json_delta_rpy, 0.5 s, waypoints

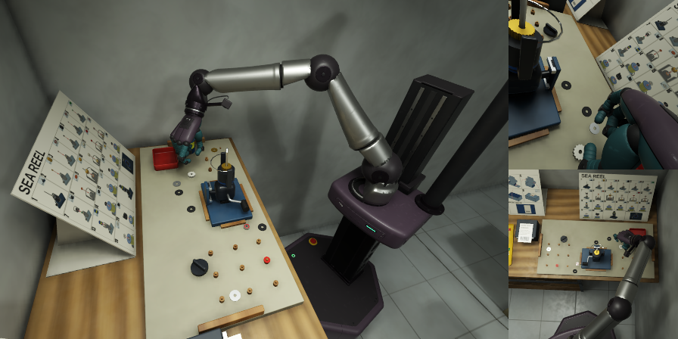R 519 -376 956, -5 11 -99, 90 43 0, 17, tips 17 25 106, 17 70 108, 7 43 74, -10 40 65, -22 39 59. Base. Camera 809 232 1484, -52 -57 -64, -79 61 9

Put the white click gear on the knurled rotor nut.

{"arm": {"position": {"x": 2.9, "y": -17.7, "z": -69.3}, "rotation": {"roll": 0.3, "pitch": 0.2, "yaw": 5.3}, "grip": 0.19, "thumb": {"thumb_x": 0.0, "thumb_y": -1.2, "thumb_z": 0.5}, "index": {"index_x": -0.4, "index_y": 1.2, "index_z": 0.4}, "middle": {"middle_x": 0.0, "middle_y": 0.1, "middle_z": 0.7}, "ring": {"ring_x": 0.0, "ring_y": 0.1, "ring_z": 0.5}, "little": {"little_x": 0.2, "little_y": 0.1, "little_z": 0.3}}}
